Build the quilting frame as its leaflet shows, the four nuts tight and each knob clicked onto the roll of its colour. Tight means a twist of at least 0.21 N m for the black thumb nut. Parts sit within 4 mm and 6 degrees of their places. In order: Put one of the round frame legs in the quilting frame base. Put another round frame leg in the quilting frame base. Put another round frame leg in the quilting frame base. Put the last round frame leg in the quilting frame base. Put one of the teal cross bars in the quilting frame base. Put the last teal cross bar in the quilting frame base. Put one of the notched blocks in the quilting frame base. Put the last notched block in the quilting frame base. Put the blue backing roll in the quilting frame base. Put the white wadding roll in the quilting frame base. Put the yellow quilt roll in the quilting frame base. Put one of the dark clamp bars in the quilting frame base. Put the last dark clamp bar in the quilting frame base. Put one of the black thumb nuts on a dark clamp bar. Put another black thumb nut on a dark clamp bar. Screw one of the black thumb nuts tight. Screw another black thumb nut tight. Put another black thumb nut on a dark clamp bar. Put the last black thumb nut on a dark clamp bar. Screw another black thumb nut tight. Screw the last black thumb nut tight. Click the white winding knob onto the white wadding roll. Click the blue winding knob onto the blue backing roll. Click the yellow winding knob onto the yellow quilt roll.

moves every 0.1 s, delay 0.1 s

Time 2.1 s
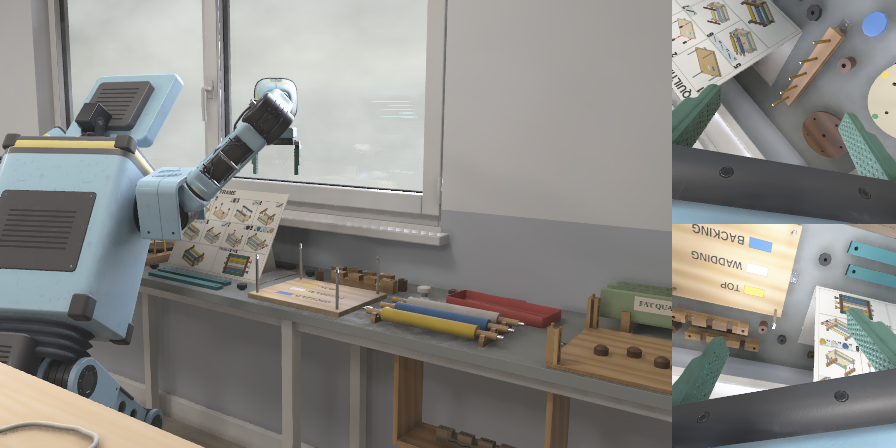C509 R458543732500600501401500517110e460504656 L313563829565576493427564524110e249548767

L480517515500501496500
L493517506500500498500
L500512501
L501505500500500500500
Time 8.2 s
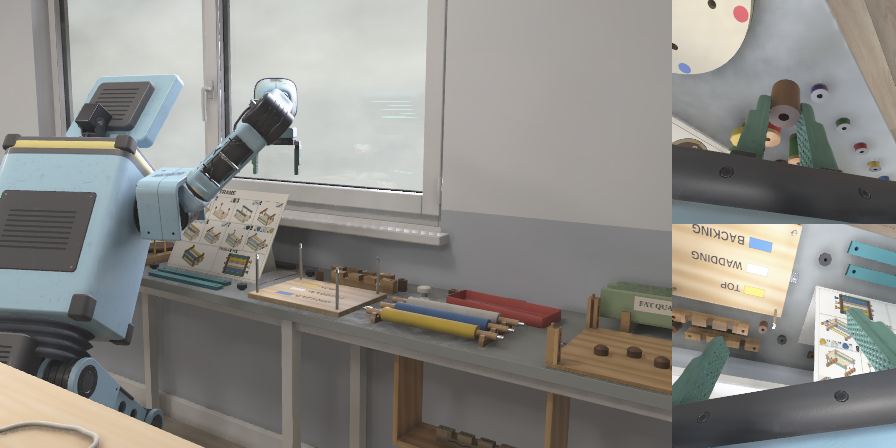C509 R458543732500600501401500517110e460504656 L260612853498596526400500491025e241556764

L500475500
L500484500
L500493500
L500497500
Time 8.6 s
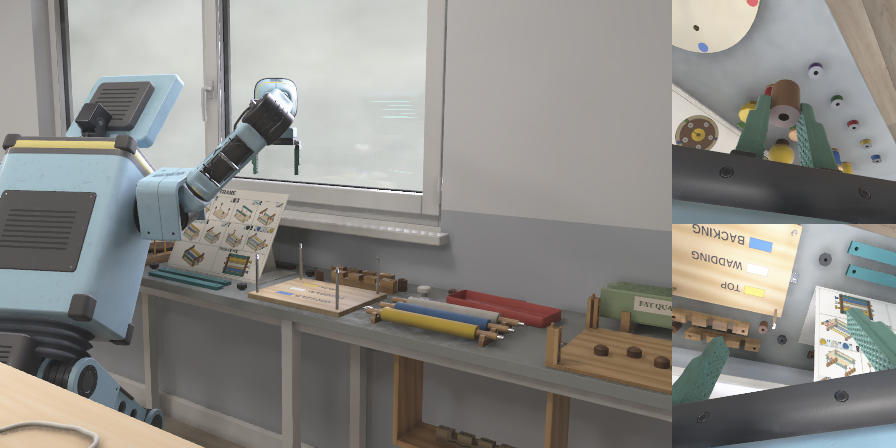C509 R458543732500600501401500517110e460504656 L260602853498596526400500491025e241553764

hold
L500500500
L500500500
R500496500e503500500 L500496500e501495500
R500490499e506497501 L500490500e502491500
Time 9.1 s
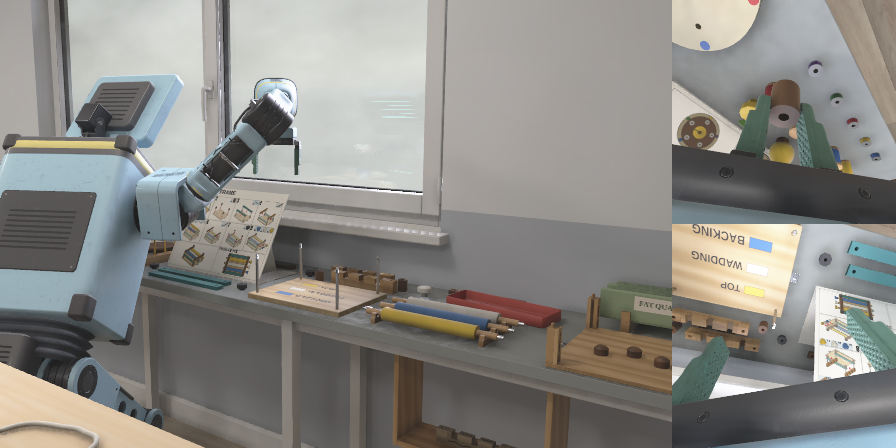C509 R458543732500600501401500517110e461504656 L260602853498596526400500491025e241552764

R500484499e507492500 L500483500e503488499
R500479500501500500500e506487501 L500478500e503485499
R500475500e503483501 L500473500e504481499
R500474499e501482501 L500473500e504480499
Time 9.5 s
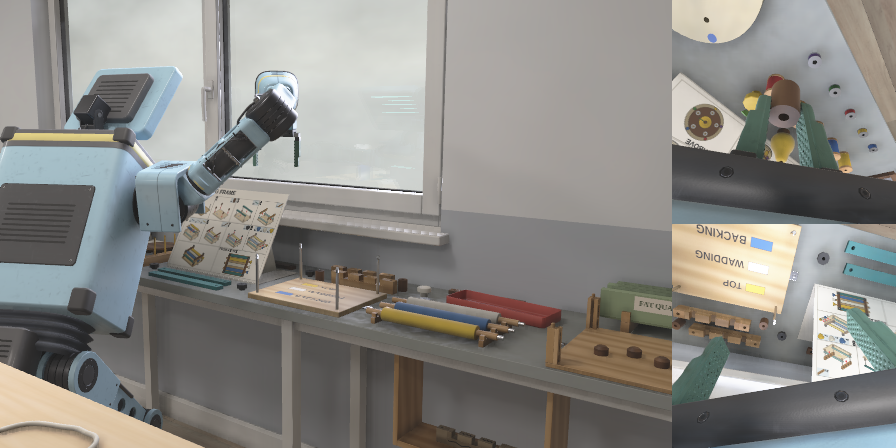C509 R458536731500600502401500517110e463501656 L260594853498596526400500491025e242547764

R500478499e501483501 L500478500500500500500e503482499
R500480500e501483501 L500481501e503483499
R500482500e501483500 L500481501e503483499
R500481500e501482500 L500480500501500500500e503482498
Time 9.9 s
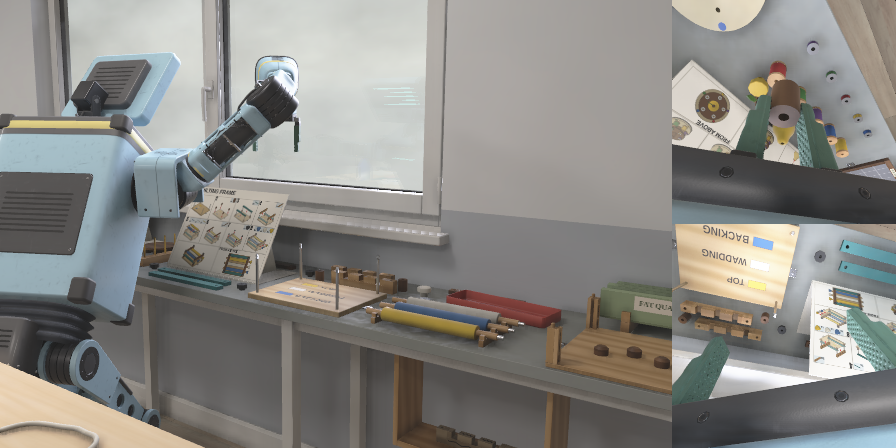C509 R458524731500600502401500517110e463491656 L260583853498596527400500491025e245537764

R500480500e501481499 L500479500e504481498
R500479499e500479499 L500478500e506479498
R500480500e500479498 L500480500e507479499
R500480500e500479499 L500480500e508479498
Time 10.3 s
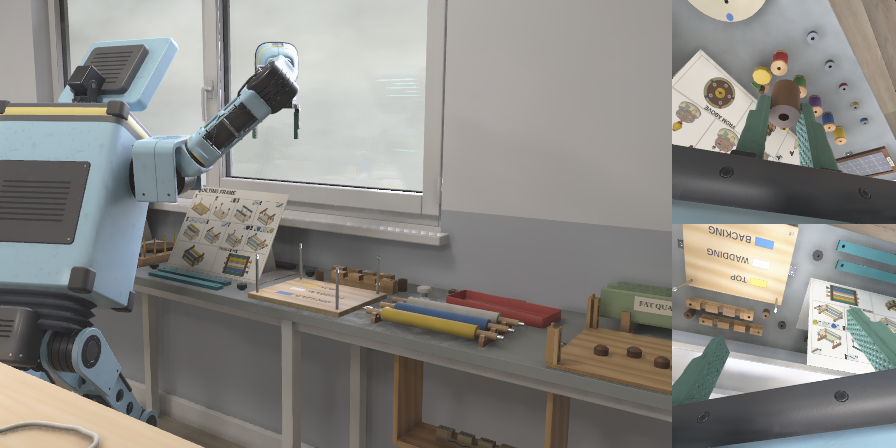C509 R458516731500600502401500517110e463484656 L260574853498596528400501491025e246530763

R500479500e500479499 L500480500e509479498
R500480500e500479499 L500480500e511479498
R500482501e500479499 L500483499e514480498
R500486501e501479499 L501489499499500500500e518481498
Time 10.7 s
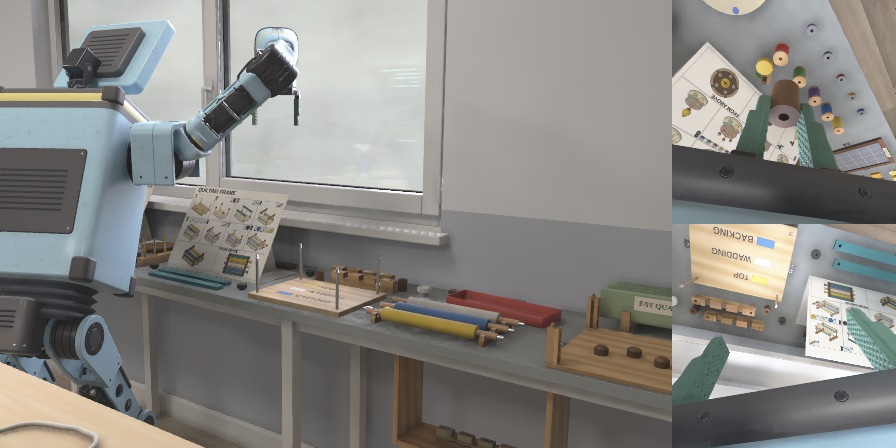C509 R458506731500600502401500517110e463472656 L260564853498596528400501491025e251519762

R501493502e502485500 Le519488498
R501501502499500500500e502495503 L500503500499500501500
hold
hold
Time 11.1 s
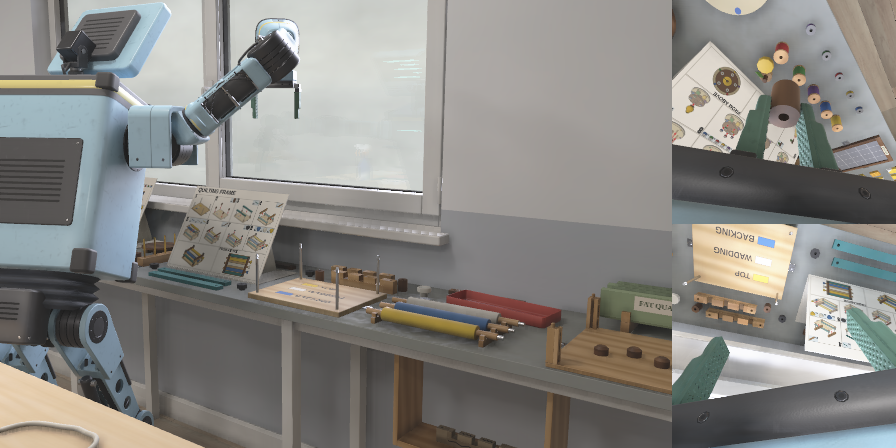C509 R458505732500600500401500517110e464469657 L260564852497597526400500491025e257517762

hold
L500498499
hold
B500498498
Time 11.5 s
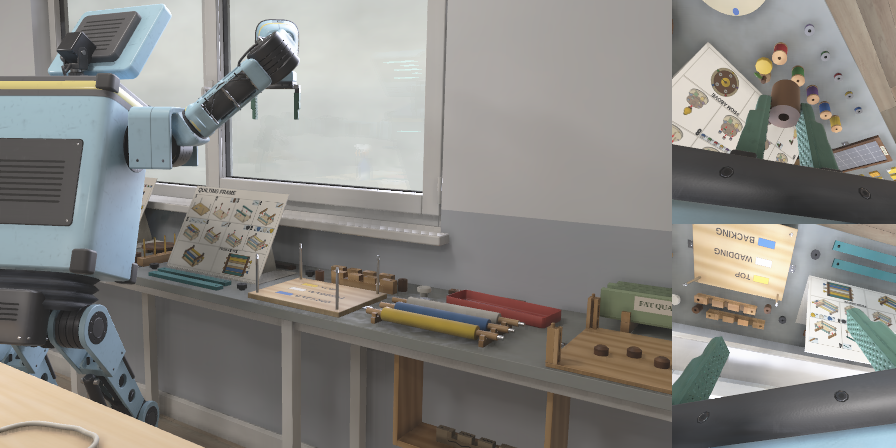C509 R458504731500600501401500517110e464468657 L260563852497596526400500491025e256516762

B501494496
B502490493
R502500500 B502486490
B502483487
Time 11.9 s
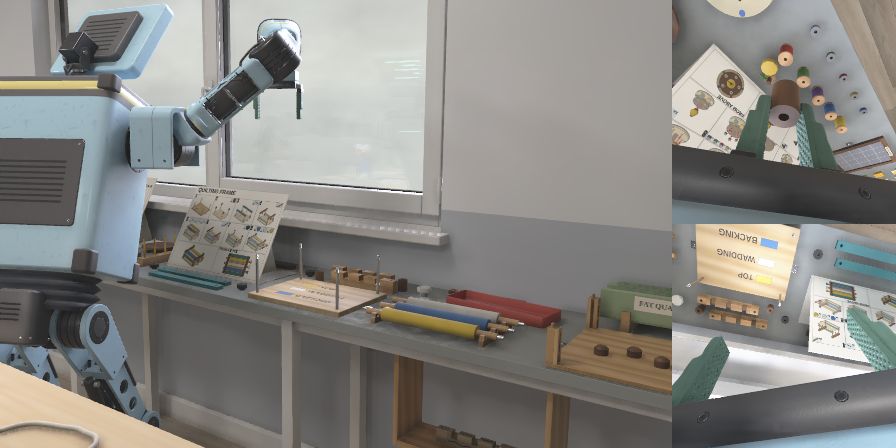C509 R462504730500600501402500518110e468468654 L266563854498596526400500492025e262516763

B502480485
B503477483
B504474481
B504471479
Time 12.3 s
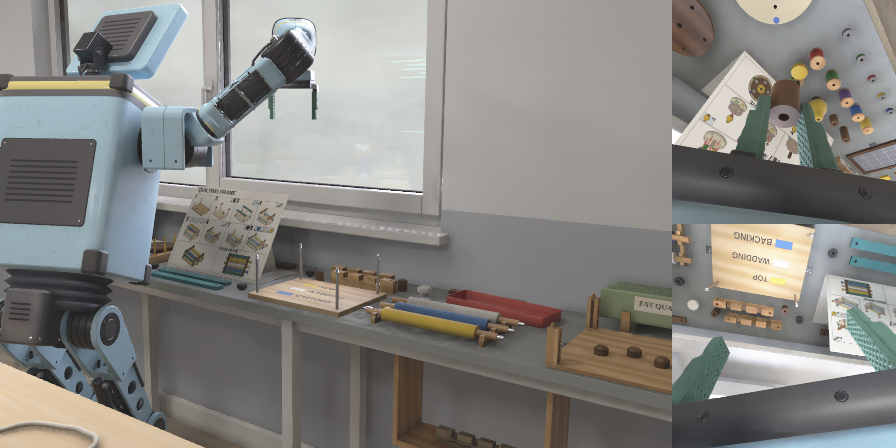C509 R474504723500600501403500523110e478468646 L285563856499596526400500497025e278516766

B504468477
B504466476
B504465474
B504464473
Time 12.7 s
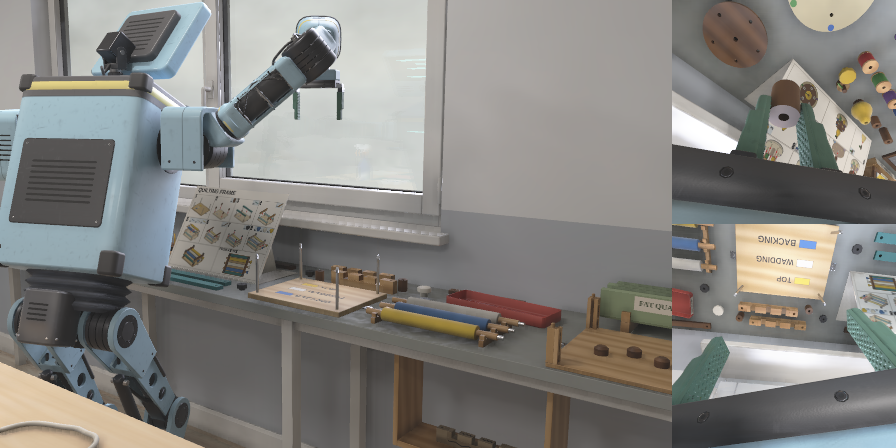C509 R493504712500600501405500530110e491468635 L314563858501596526400500504025e301516769

B504463473
B504462473
B504462472
L500499500 B505462472
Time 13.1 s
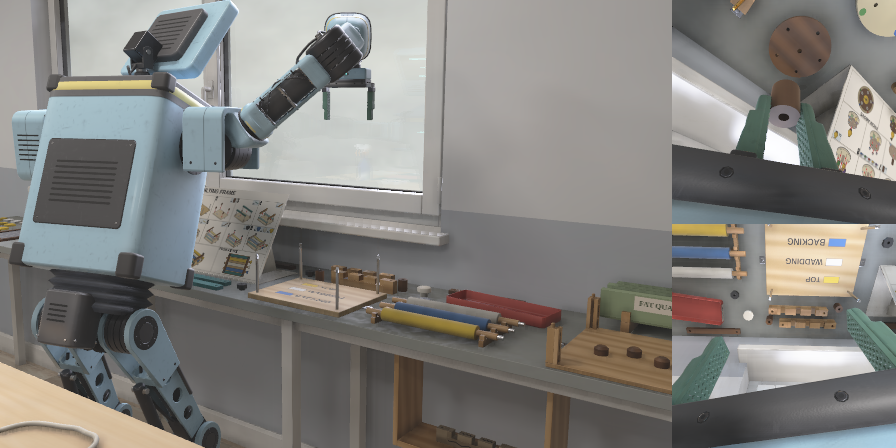C509 R511504699500600501407500537110e502468624 L344563858503597526401500512025e321516770

B505463472
B504464474
B504465475
B504467476
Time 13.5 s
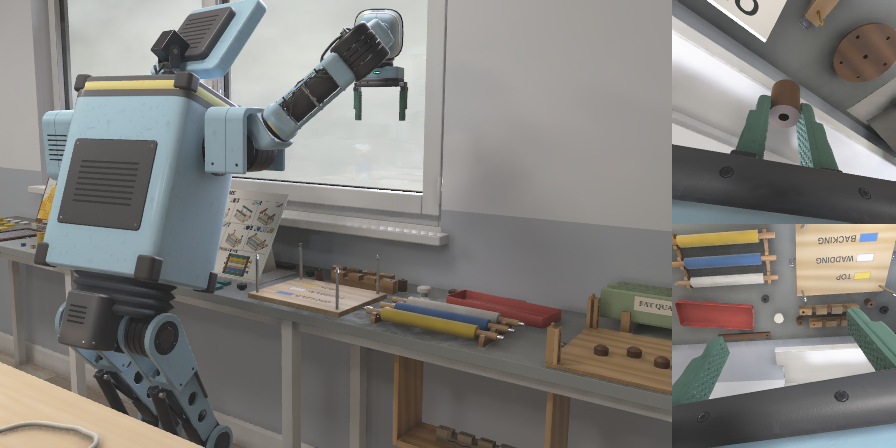C509 R533504681500600501411500545110e518468606 L381563856505597526402500521025e353516770

B504469477
B503472479
B503474481
B503477483
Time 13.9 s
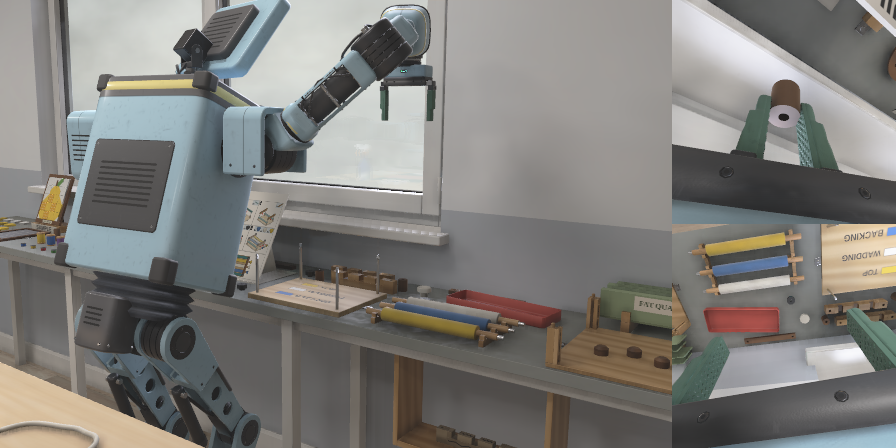C509 R548504666500600501414500552110e527468593 L408563851507596525404500528025e373516767

B503480485
B502484488
B502488491
B501491493
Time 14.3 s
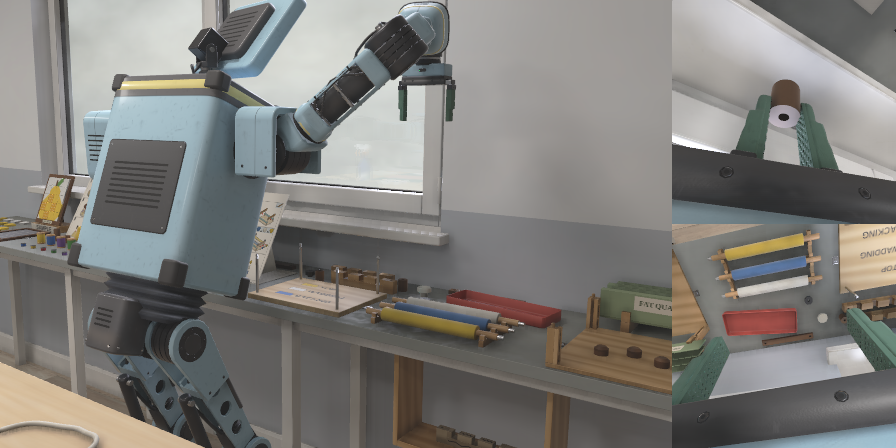C509 R556504657500600501417500555110e532468585 L425563847508596525405499532025e385516766

B501495496
hold
hold
hold
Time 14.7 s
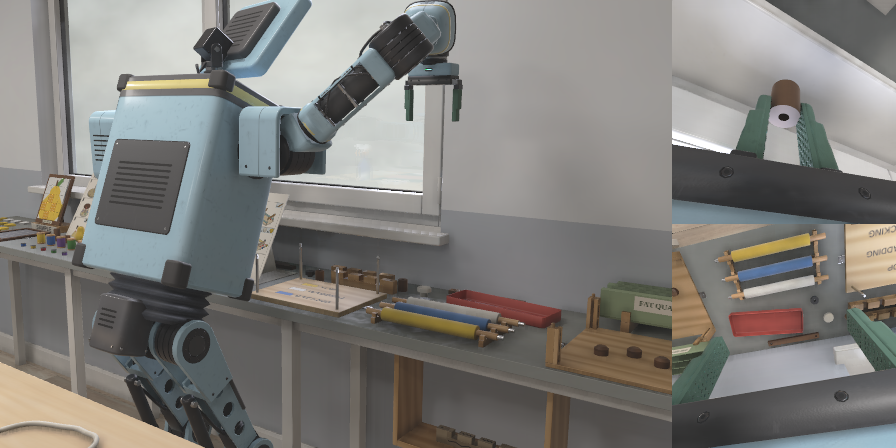C509 R558504655500600501417500556110e533468584 L428563846508596525405500533025e387516765

hold
hold
hold
hold
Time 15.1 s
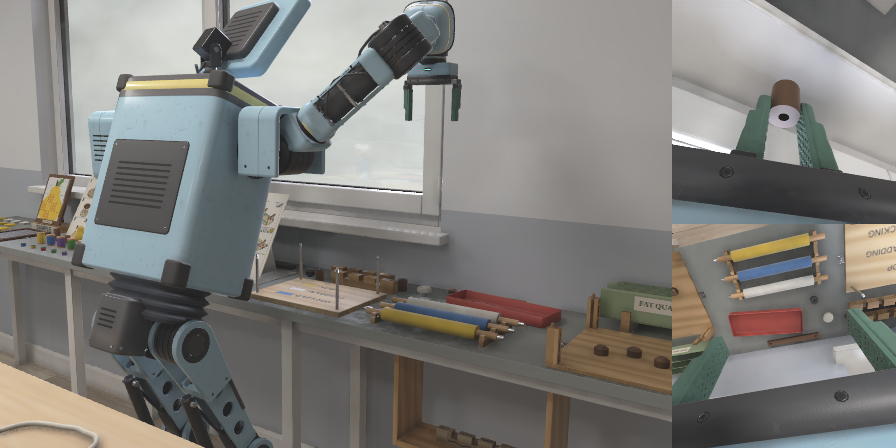C509 R558504655500600501417500556110e532468584 L428563847508596525405500533025e387516765

hold
hold
R501502498499500500500
R502506495497500500500
R502510491495500501500
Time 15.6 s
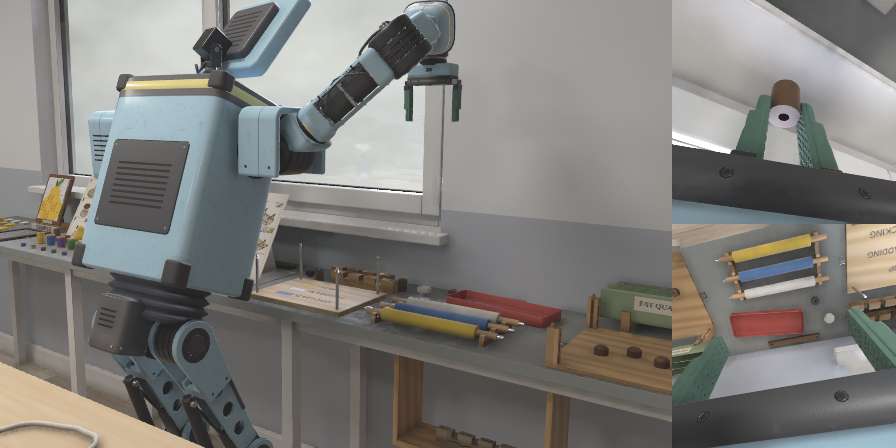C509 R558505654500600499417501556110e533469584 L428563847508596525405500533025e387516765

R503515486493501502500e500501498
R504519481491501502500e500501497
R504522476489501502500e501503497
R504526472487501503500e502505496
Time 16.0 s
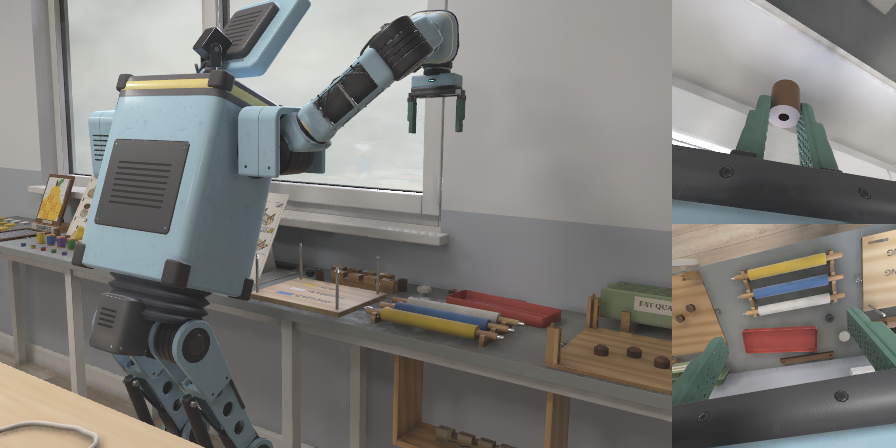C509 R560513646497599485418506557110e533470583 L428563847508596525405500533025e387516765

R505529468487501504500e503507494
R505530464487502504500e503510491
R504533461488503504500
R505537462490504505500
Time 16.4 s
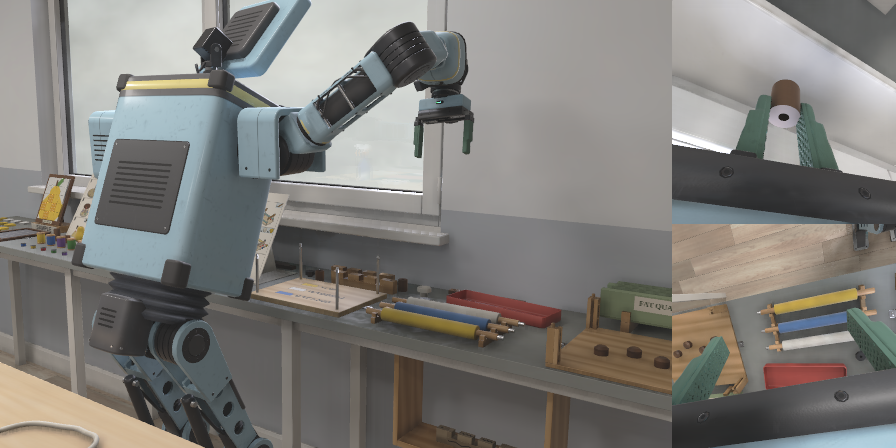C509 R562527630491594467419512557110e535475578 L428563847508597525406500533025e387516765

R506542469495504504500e510532480
R507544481500505502500e512541479
R508543494505505500500e513545483
R507541506508504499500e513547489
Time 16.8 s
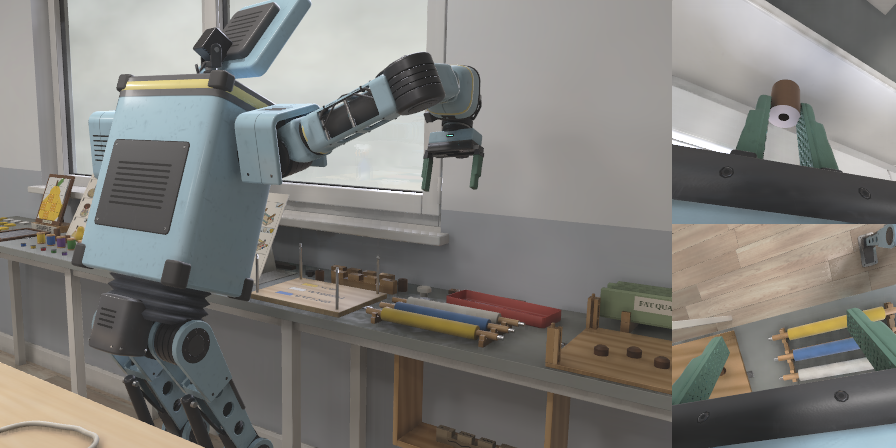C509 R565546621484593467423509563110e540492570 L428563847508596525405500533025e387516765

R505539517509504498500e513549494
R504538526510503498500e513550500
R503535533510502497500e513548507
R500532538509501498500
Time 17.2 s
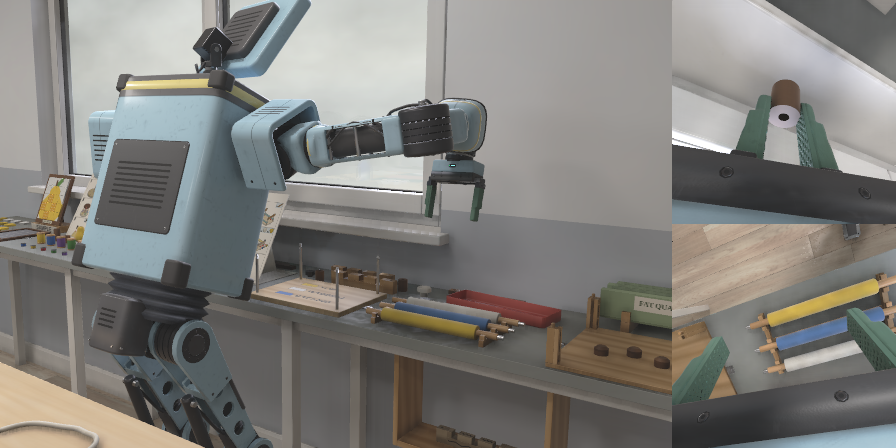C509 R567563631486597482426502568110e546514570 L428563847508596525405500533025e387516765

R497528543509500498500e512542518
R495525546509500497500
R493520548508498497500
R491518546507497498500e508531529
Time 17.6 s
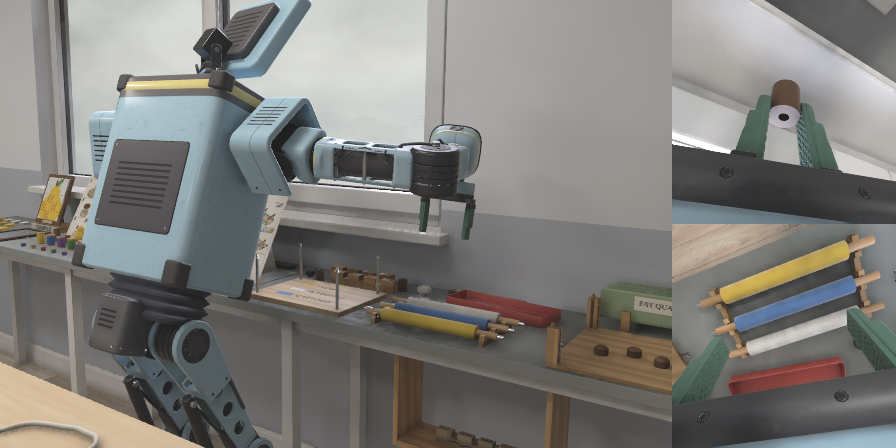C509 R565574651489599494426496567110e551532581 L428563847508596525405500533025e387516765

R491515545506497497500e507522531
R491512542504497497500e506519532
R491510539503496497500e505517532
R491508535502495497500e504513530
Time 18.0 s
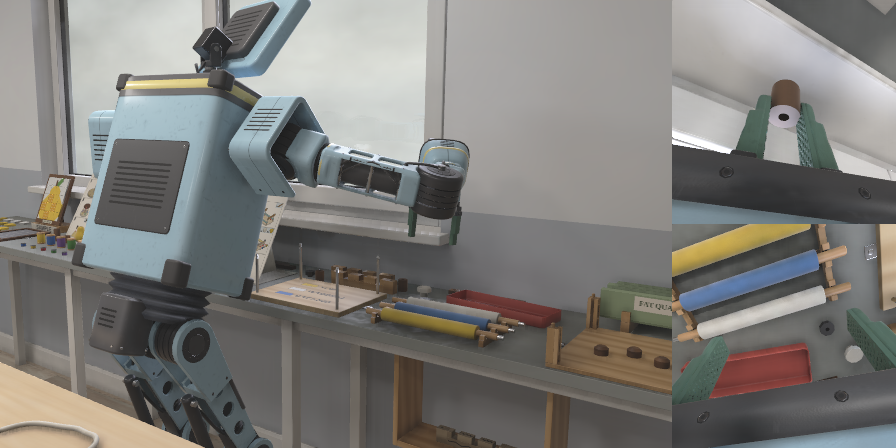C509 R561580670493600500422495562110e553541595 L428563847508596525405500533025e387516765

R491506530501496496500e503510528
R492504526500496496500e501508525
R493503522500497497500e501505521
R494502517501497498500
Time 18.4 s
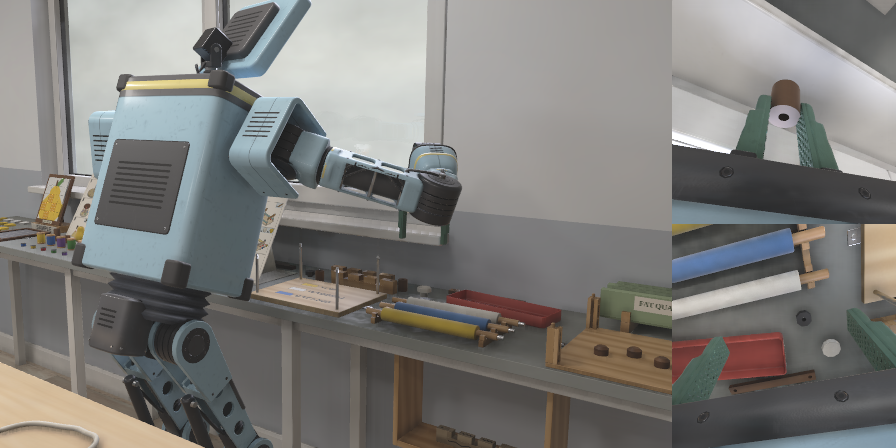C509 R557581682498600500418499558110e554544607 L428563847508596525405500533025e387516765

R496502512500498498500
R498500508
hold
hold
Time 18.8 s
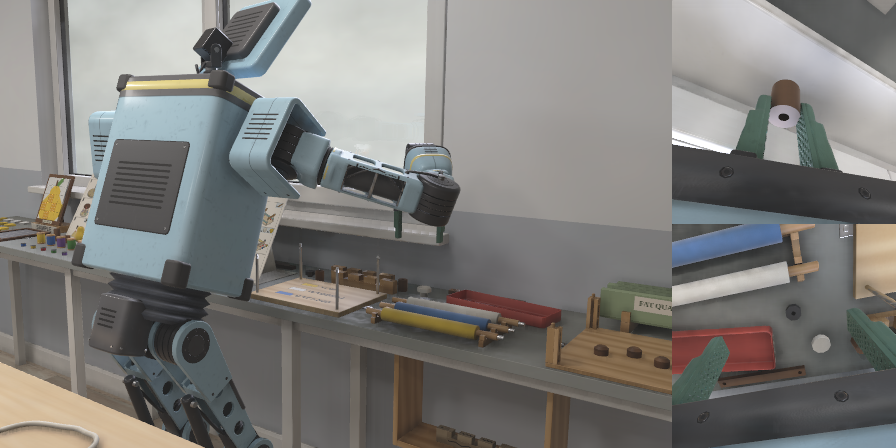C509 R556582686500600500417500556110e554546611 L428563847508596525405500533025e387516765

hold
L507501495500501500500
L516503488500502500500
L526505480500504500500
R500500500 L535505474500506500500
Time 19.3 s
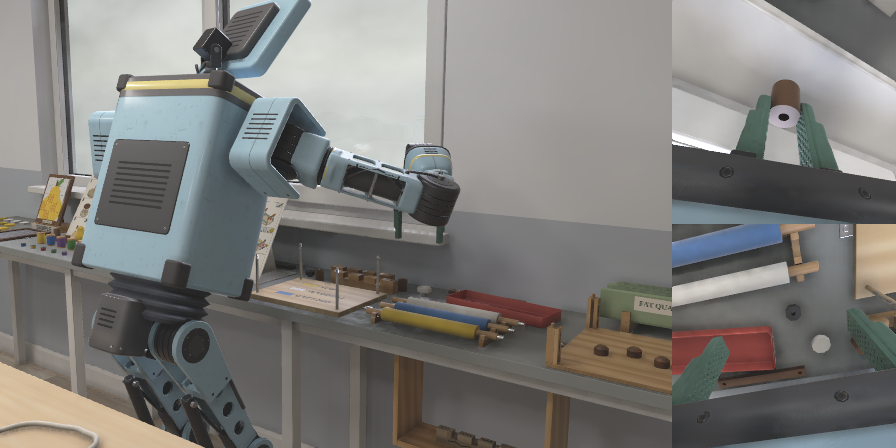C509 R556582685500600500417500556110e554546610 L433564843509596525406500535025e385517766

L544506468500507500500
L549508464499507500500
L550509463499507500500
L550508463500507499500
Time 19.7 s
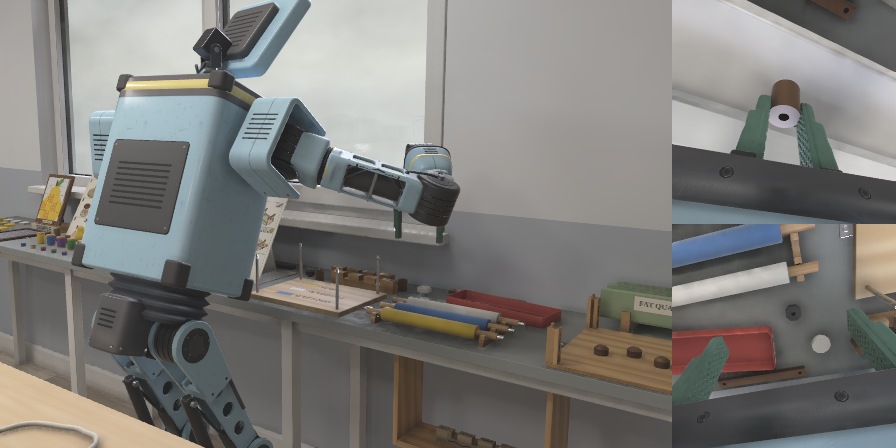C509 R556582685500600500417500556110e554546611 L453567829511597524410499544025e390519765

L550508463500507499500
L550508463500508500500
L551508463500508500500
L550508463500507500500
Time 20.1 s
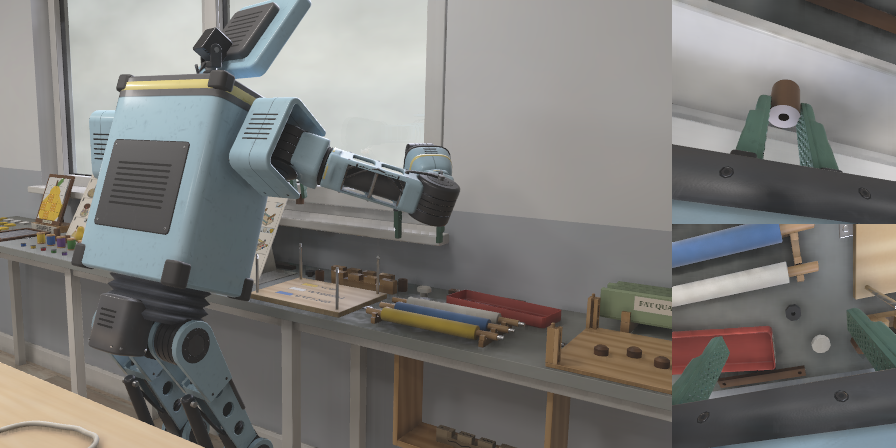C509 R556582686500600500417500556110e554546611 L475571813514596522416500554025e403521760

L548508462500507500500
L544508460500508500500
L527506456500508499500
L510504453500508499500
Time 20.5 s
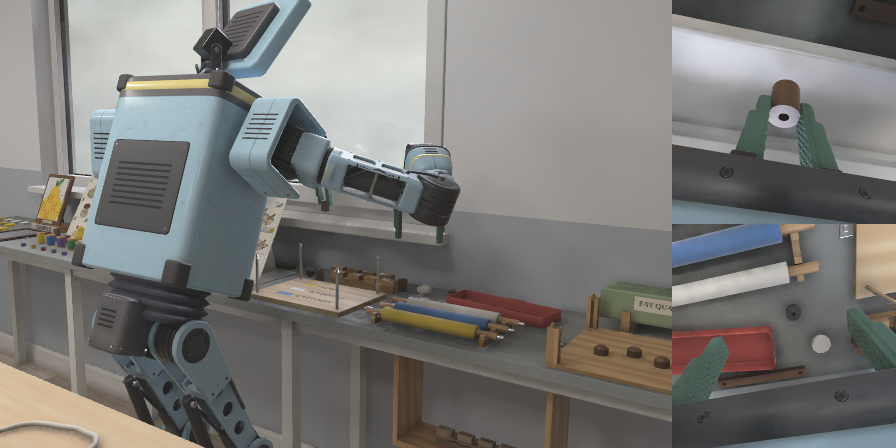C509 R556582685500600500417500556110e554546611 L495574795516597520423500564025e415522754

L492502455500508499500
L479501457499507500500
L471501458499506500500
L467504456499507500500
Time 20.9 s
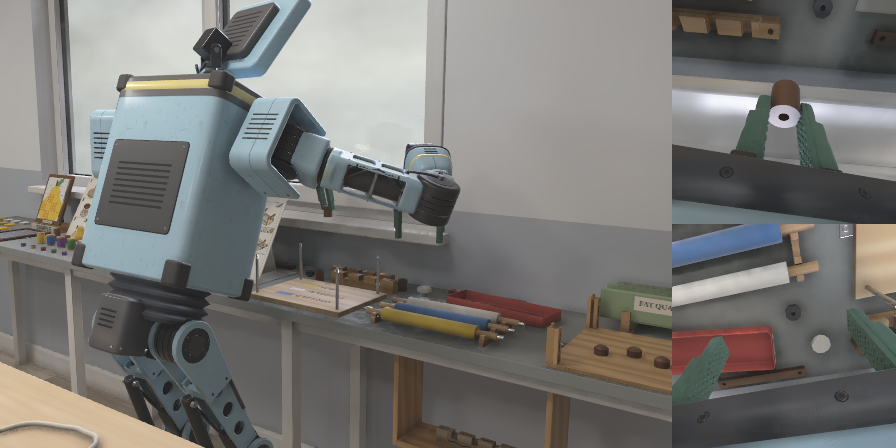C509 R556582686500600500417500556110e554546611 L491575775520596519430500572025e402522761

L466511456499507501500
L473524466499504501500
L483533479499502501500
L492529491
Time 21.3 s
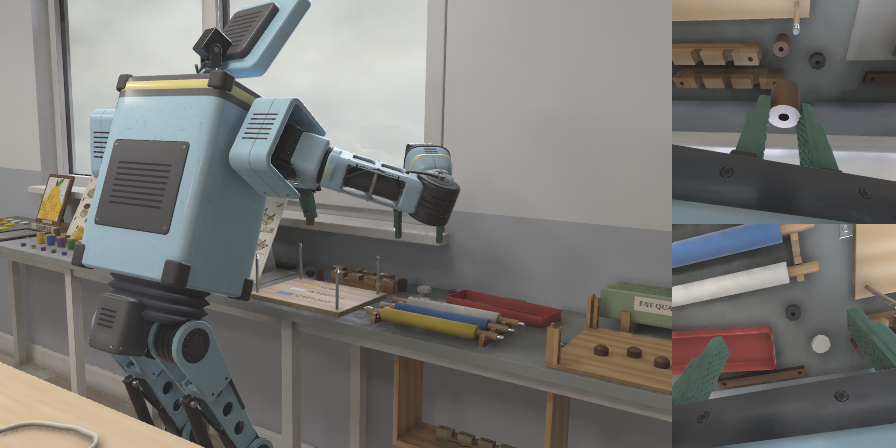C509 R556582685500600500417500556110e554546610 L479583759521596517436500577025e392527764

L497520497500500500500
L499510499
hold
hold
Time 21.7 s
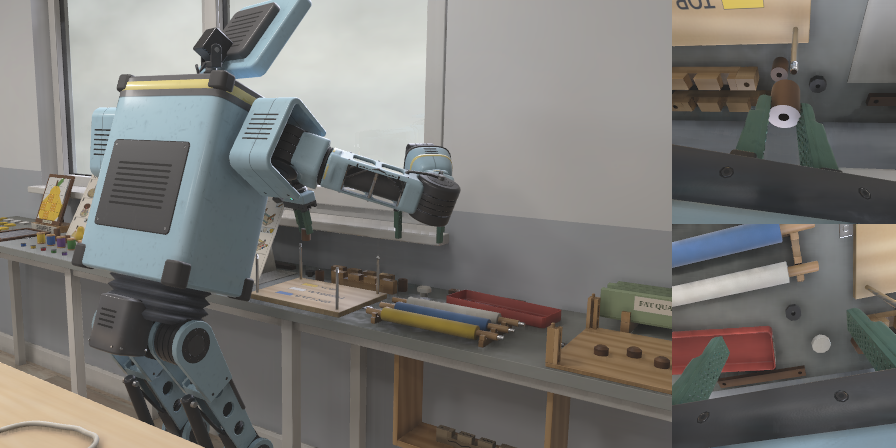C509 R556582686500600500417500556110e554546611 L478590757520597516437500577025e392530764

hold
hold
L498501500
L496502499
L495502498
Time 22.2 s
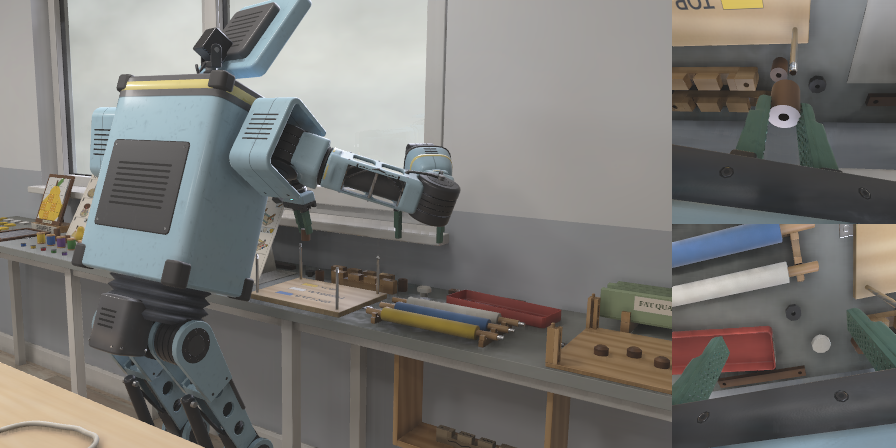C509 R556582685500600500417500556110e554546611 L477591757520596517437500577025e391530764

L495502497
L495503498
L495503498
L496502498
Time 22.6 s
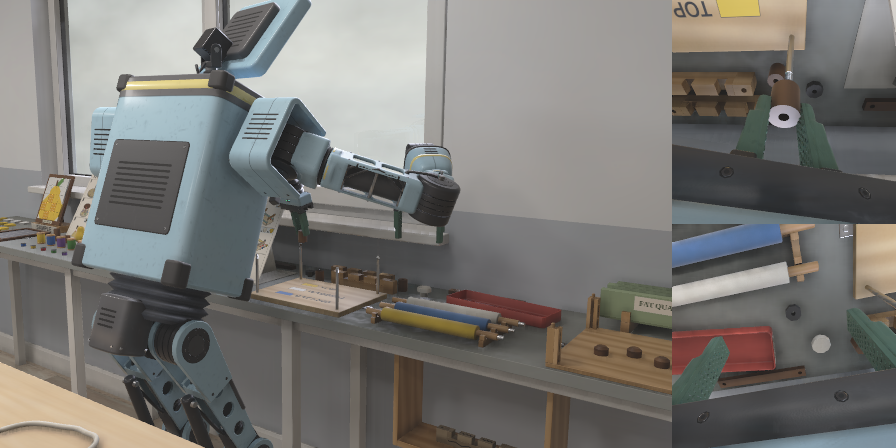C509 R556582685500600500417500556110e554546611 L475592756520596516437500577025e389531764

L497504499
L499505499
L500506500
R500500500 L500507500
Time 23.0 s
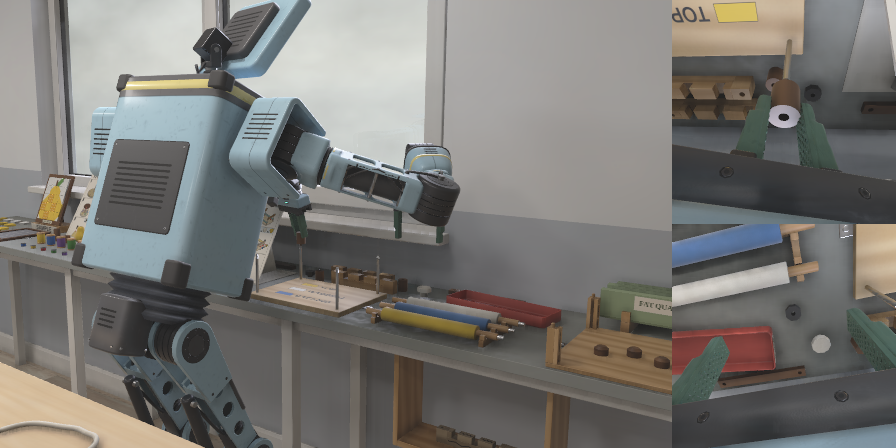C509 R556582685500600500417500556110e554546611 L474593756520596517437500577025e389531764

L500509500
L501500501
L500500500
hold
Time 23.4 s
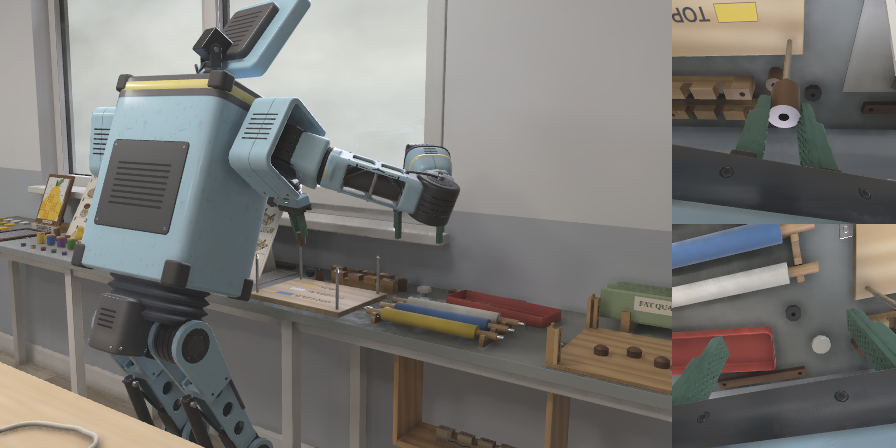C509 R556582685500600500417500556110e554546610 L474593756520596517437500577025e389531764

hold
hold
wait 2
L500499500
L500497499
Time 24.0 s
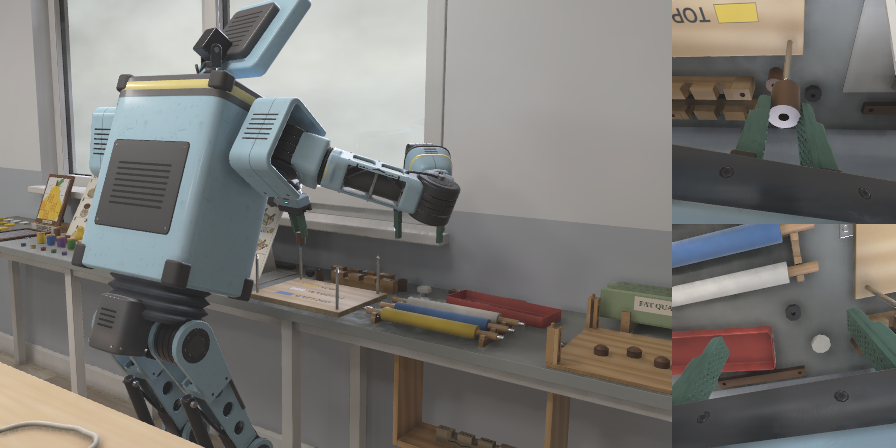C509 R556582685500600500417500556110e554546611 L474593755520597516437500577025e389531764

L500499499
L500503499
L500506500
L500506500
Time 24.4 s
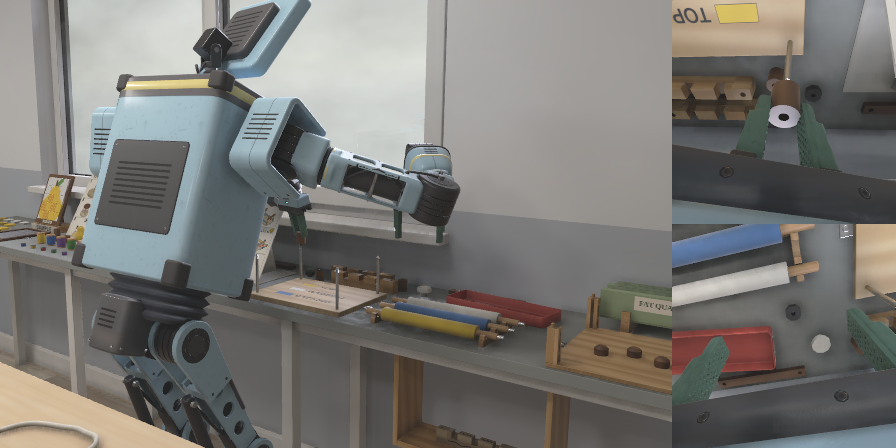C509 R556582685500600500417500556110e554546611 L474593755520596516437500577025e389531764

L500506500
hold
L500501500
hold
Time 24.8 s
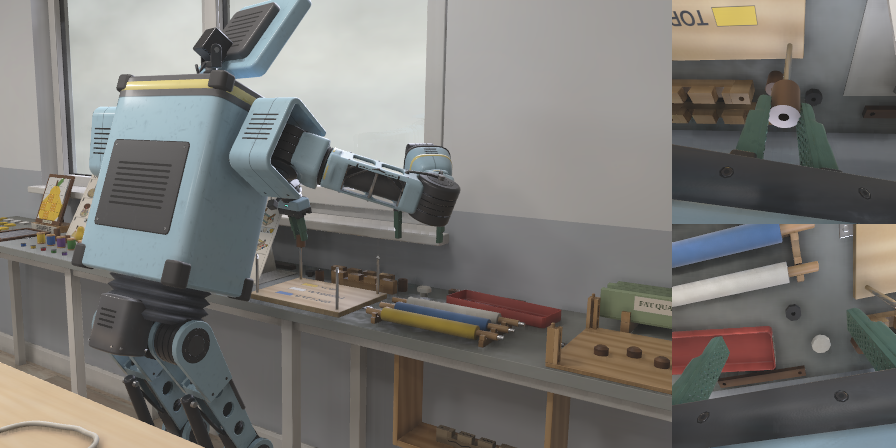C509 R556582685500600500417500556110e554546611 L474595755520596516437500577025e389532764

hold
L500508500
L500516500
L500524500
L500529500
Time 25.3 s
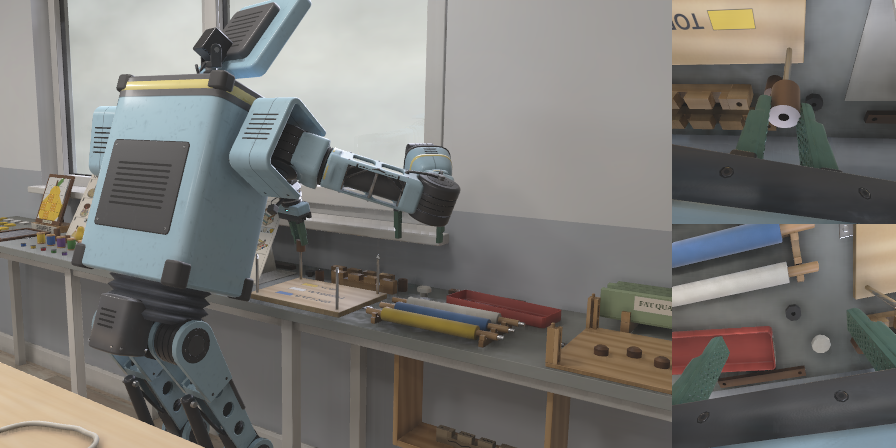C509 R556582685500600500417500556110e554546611 L474601755520597516437500577025e389536764

L500532500
L500531499
L500527499
L500522500
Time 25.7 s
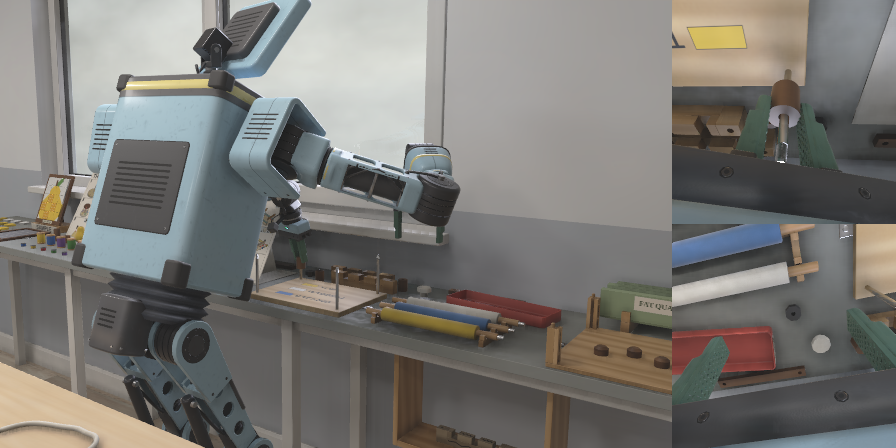C509 R556582685500600500417500556110e554546611 L474615755520597517437500577025e390543762

L500516500
L500510500500501499515
L500505500
L500501500500500500500
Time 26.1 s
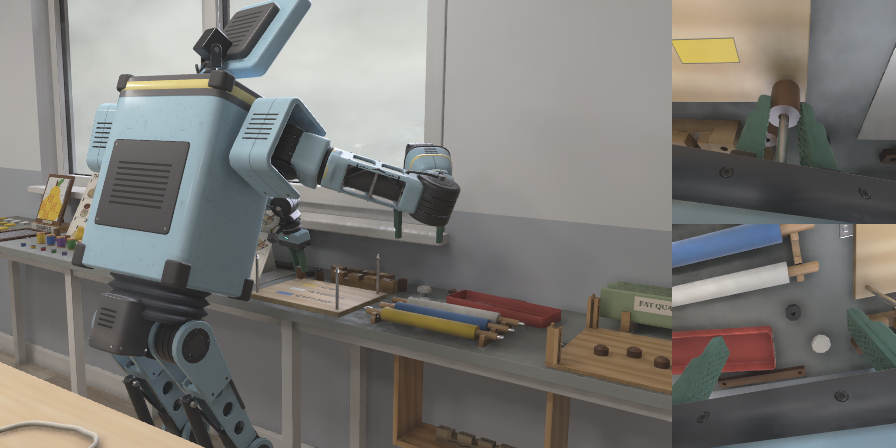C509 R556582685500600500417500556110e554546611 L474620755521596516437500578039e390545761

L500500500
hold
hold
R500504507502498499460 L500490500
R499509515504497498460 L500478500
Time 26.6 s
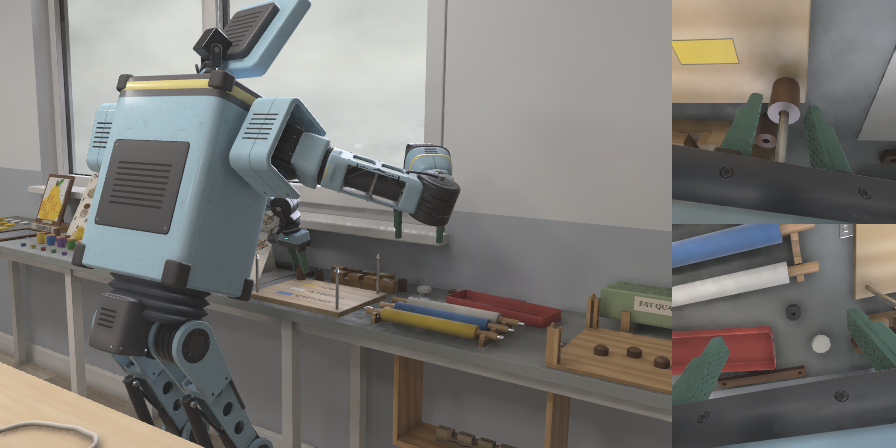C509 R556582686500600501417500556110e554546611 L474619755521596516437500578040e390545761

R497516525507494498460 L499464499
R497521535509492497460 L496454495500498500497
R496525544511490495462 L486454481498490499500
R496529549513489494500 L474463468495480497500
